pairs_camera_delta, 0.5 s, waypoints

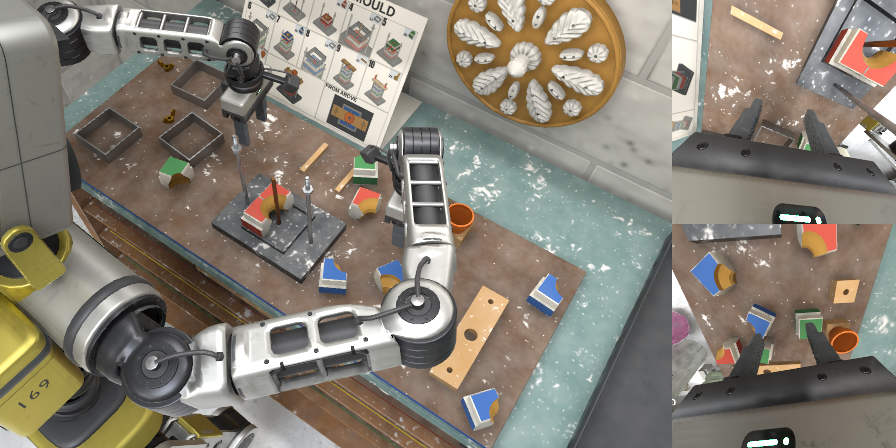R 122 2 1070, 0 54 84, 42 -76 49, 59. L -161 -188 1192, -1 54 84, -41 76 -50, 59. Base. Camera 1893, 0 -54 -84

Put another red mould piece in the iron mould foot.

R: position x=-1 y=+0 z=+0 rotation rx=-0.2 ry=-0.1 rz=-0.1 | L: position x=+0 y=+0 z=+0 rotation rx=+0.0 ry=+0.1 rz=-0.1 | base forward=+0 left=+0 turn_left=-11.9
